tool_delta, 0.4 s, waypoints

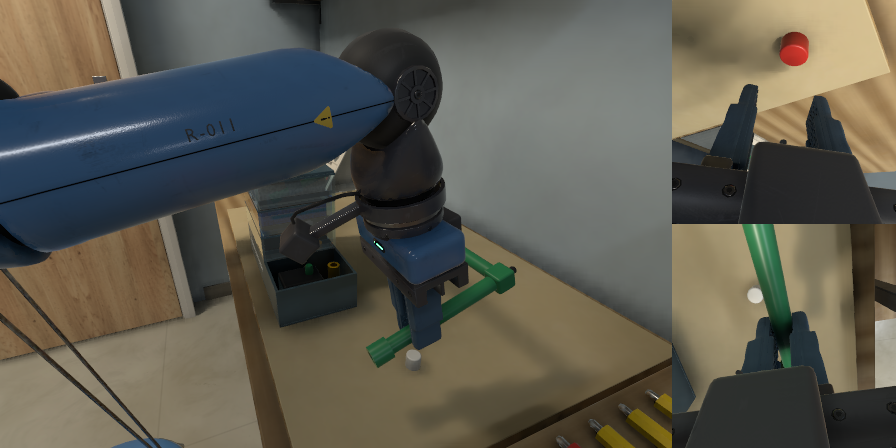R 77 234 265, 20 98 7, 37 0 -93, 15. L -191 255 759, 17 90 39, -92 0 39, 42. Base. Camera 347, -1 42 91, 100 2 0

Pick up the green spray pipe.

R492435457500546501485 L500500500 B500500500
